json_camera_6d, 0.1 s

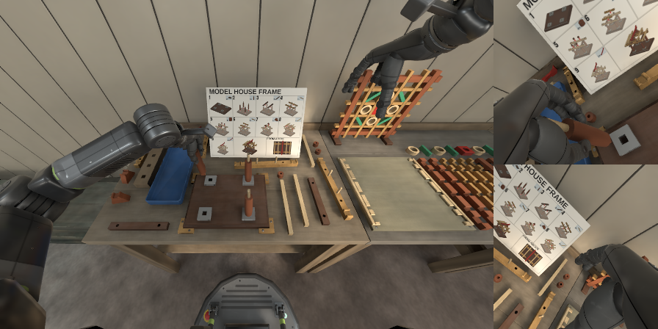R 271 -152 382, 0 66 75, -17 -74 65, 96, tips 15 -12 123, 23 106 124, 6 106 125, -10 40 66, -21 39 60. L -168 -28 555, 0 66 75, 0 75 -66, 18, tips 15 -27 124, 24 -61 125, 7 -61 125, -10 -43 56, -22 -42 50. Base. Head 0 45. Camera 1349, 0 -66 -75
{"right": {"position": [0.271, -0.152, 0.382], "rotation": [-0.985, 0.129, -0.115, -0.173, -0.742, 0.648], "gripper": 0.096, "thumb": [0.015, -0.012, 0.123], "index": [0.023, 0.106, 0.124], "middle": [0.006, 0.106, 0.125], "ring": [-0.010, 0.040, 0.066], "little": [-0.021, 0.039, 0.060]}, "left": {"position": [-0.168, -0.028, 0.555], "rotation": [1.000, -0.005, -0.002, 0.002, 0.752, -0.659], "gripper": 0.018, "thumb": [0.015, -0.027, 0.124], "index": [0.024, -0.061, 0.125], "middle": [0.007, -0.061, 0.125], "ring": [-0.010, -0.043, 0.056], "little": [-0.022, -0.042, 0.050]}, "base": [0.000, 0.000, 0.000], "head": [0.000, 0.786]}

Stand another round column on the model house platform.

{"right": {"position": [0.271, -0.152, 0.382], "rotation": [-0.985, 0.129, -0.115, -0.173, -0.743, 0.647], "gripper": 0.096, "thumb": [0.015, -0.012, 0.123], "index": [0.023, 0.106, 0.124], "middle": [0.005, 0.106, 0.125], "ring": [-0.010, 0.040, 0.066], "little": [-0.021, 0.039, 0.060]}, "left": {"position": [-0.144, -0.018, 0.564], "rotation": [1.000, -0.002, -0.006, -0.003, 0.755, -0.656], "gripper": 0.004, "thumb": [0.016, -0.038, 0.121], "index": [0.023, -0.056, 0.123], "middle": [0.006, -0.055, 0.123], "ring": [-0.010, -0.043, 0.056], "little": [-0.021, -0.041, 0.051]}, "base": [0.000, 0.000, 0.000], "head": [-0.001, 0.783]}
